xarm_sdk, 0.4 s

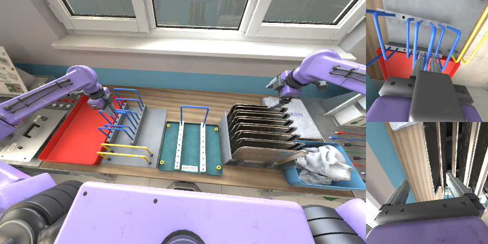R 553 -368 1115, 31 -1 -95, -95 1 -31, 94. L 462 402 1030, 0 0 -100, -100 0 0, 20. Base. Head 5 58. Camera 119 6 1531, 53 5 -85, 9 -100 0
right.set_servo_cartesian([553.3, -367.9, 1114.5, -162.0, -0.2, -90.4])
right.set_gripper_position(850)
left.set_servo_cartesian([461.9, 402.1, 1030.2, -179.9, 0.0, -90.1])
left.set_gripper_position(180)
base.move(0.0, 0.0, 0.0)
head.move(5.0, 58.0)

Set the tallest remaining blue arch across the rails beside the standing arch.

right.set_servo_cartesian([553.3, -368.2, 1114.7, -161.9, -0.2, -90.4])
left.set_servo_cartesian([462.0, 401.1, 1023.4, -179.8, -0.1, -90.2])
